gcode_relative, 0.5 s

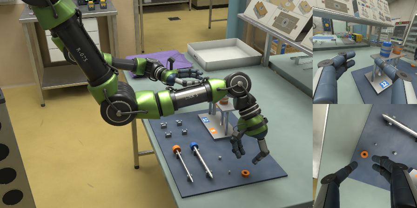R 552 -479 86, 0 1 -100, -23 97 1, 33, tips 0 -25 145, 12 24 147, -12 24 147. L 664 -64 157, 69 -72 0, -72 -69 0, 45, tips 0 31 145, 12 -30 146, -12 -30 146. Base. Camera -81 -1025 735, 43 75 -50, 86 -51 -2

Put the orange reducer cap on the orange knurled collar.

T1 G91 G1 X0.8 Y0.1 Z-7.7 A0.0 B0.0 C0.0 S32.9
T2 G91 G1 X0.0 Y0.0 Z0.0 A0.0 B0.0 C0.0 S44.8
